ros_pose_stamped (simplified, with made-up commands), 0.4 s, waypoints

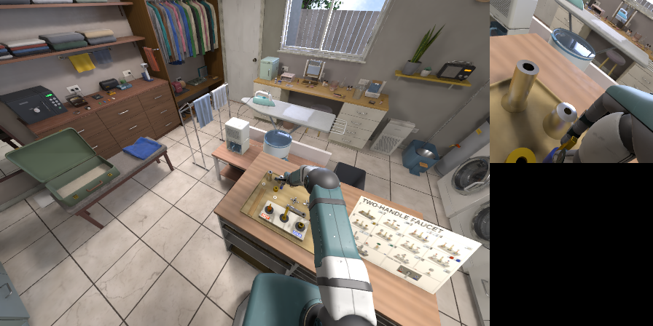R 729 174 61, 0 19 -98, 100 -3 0, 0, tips 15 35 124, 16 57 126, 7 44 73. Base. Camera 17 199 941, 66 22 -71, 32 -95 0
pose: {position: {x: 0.7293, y: 0.1744, z: 0.0614}, orientation: {x: -0.715, y: -0.693, z: -0.069, w: 0.067}}
gripper: {position: 0.0005}
thumb: {thumb_x: 0.0152, thumb_y: 0.0350, thumb_z: 0.1245}
index: {index_x: 0.0160, index_y: 0.0569, index_z: 0.1257}
middle: {middle_x: 0.0066, middle_y: 0.0441, middle_z: 0.0734}
base: {forward: 0.0000, left: 0.0000, turn_left: 0.000}

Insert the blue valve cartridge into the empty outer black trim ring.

pose: {position: {x: 0.7206, y: 0.1697, z: 0.0945}, orientation: {x: -0.715, y: -0.693, z: -0.069, w: 0.067}}
gripper: {position: 0.0000}
thumb: {thumb_x: 0.0162, thumb_y: 0.0488, thumb_z: 0.1197}
index: {index_x: 0.0180, index_y: 0.0445, index_z: 0.1212}
middle: {middle_x: 0.0066, middle_y: 0.0441, middle_z: 0.0682}
